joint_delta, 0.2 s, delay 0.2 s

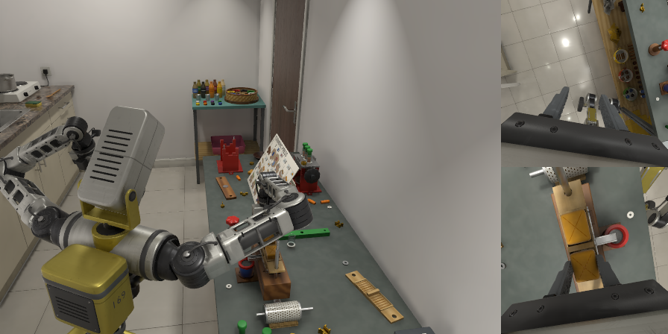R joints 115 45 -122 88 -70 92 7, 451 -296 133, -21 -12 -97, -48 88 0, 43. L joints 128 71 -75 128 -62 112 -117, 295 271 333, 30 0 -96, 0 -100 0, 57. Torso joints 354. Base. Camera -557 -591 911, 85 31 -43, 35 -94 2

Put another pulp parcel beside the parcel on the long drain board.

R494500499501497494501498 B500500500
